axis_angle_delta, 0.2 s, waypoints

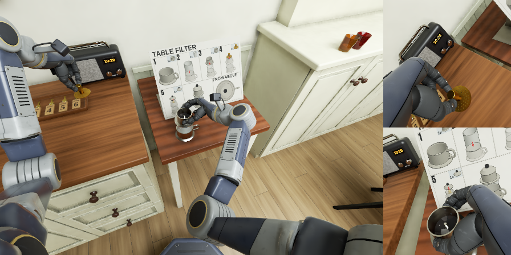R 577 23 122, -3 82 -57, 100 4 0, 52, tips 14 13 124, 24 79 125, 6 80 125, -10 43 56, -22 42 51. L 577 371 269, 0 1 -100, -100 1 0, 5, tips 15 -33 124, 16 -61 125, 7 -45 65, -10 -42 58, -21 -41 52. Base. Camera 110 1 631, 62 -1 -78, -1 -100 0

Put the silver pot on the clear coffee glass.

right position: 0.0 0.0 0.0; rotation: -0.22 0.95 -0.23 0.1; gripper: 3.7; thumb: 0.3 3.8 -1.1; index: -0.2 -2.0 -0.4; middle: 0.0 -2.1 -0.6; ring: 0.0 0.0 0.0; little: 0.0 0.0 0.0
left position: 0.0 -5.4 -1.1; rotation: -0.07 0.06 -1.00 4.0; gripper: 0.0; thumb: 0.2 -1.1 -0.4; index: 0.1 1.1 -0.4; middle: 0.0 0.0 -0.1; ring: 0.0 -0.1 -0.1; little: 0.0 0.0 -0.1
base: 0.0 0.0 0.0
